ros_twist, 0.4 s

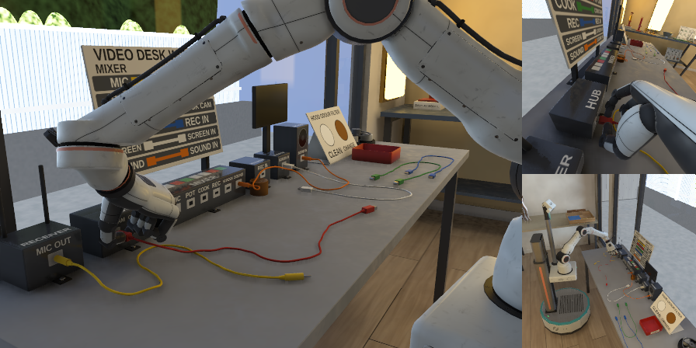R 712 271 29, 42 2 -91, 9 -100 2, 0, tips 26 51 154, 34 81 157, 9 64 89, -14 61 79, -31 60 72. Base. Camera -26 703 372, 65 -72 -25, -74 -67 0

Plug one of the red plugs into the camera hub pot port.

twist: {linear: {x: 0.012, y: 0.003, z: -0.001}, angular: {x: -0.01, y: -0.01, z: 0.01}}
gripper: {position: 0.000}
thumb: {thumb_x: 0.000, thumb_y: 0.000, thumb_z: 0.000}
index: {index_x: -0.001, index_y: -0.001, index_z: -0.003}
middle: {middle_x: 0.000, middle_y: 0.000, middle_z: 0.000}
ring: {ring_x: 0.000, ring_y: 0.000, ring_z: 0.000}
little: {little_x: 0.000, little_y: 0.000, little_z: 0.000}
cmd_vel: {linear: {x: 0.000, y: 0.000}, angular: {z: 0.000}}
